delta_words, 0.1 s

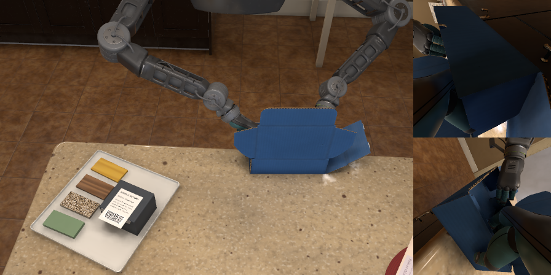R 118 1107 951, 2 87 -50, 100 -1 4, 11, tips 15 38 124, 23 67 125, 6 61 124, -10 42 60. L 336 1101 936, 23 47 -85, 97 -12 20, 0, tips 11 -37 124, 23 -52 125, 6 -50 125, -10 -43 56. Base. Camera 1150, -1 74 68, 100 2 0

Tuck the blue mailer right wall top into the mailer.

R down 2 close 3t500503499i500500500m500500500r500500500 L left 2 down 1 away 1 tipaway 4t500490497i499507497m500503499r500500500
